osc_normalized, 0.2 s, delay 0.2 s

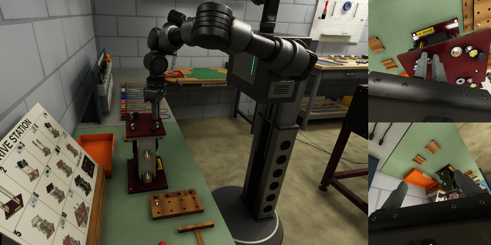R 454 -333 1122, 25 40 -88, -85 53 0, 100. L 559 126 1023, 0 0 -100, 52 86 0, 12. Camera 667 950 1394, -24 -87 -43, -97 24 4

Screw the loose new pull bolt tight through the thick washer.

[0.000, 0.000, 0.000, 0.000, 0.000, 0.000, -0.81, 0.012, 0.001, 0.000, -0.001, 0.003, -0.689, 0.86]
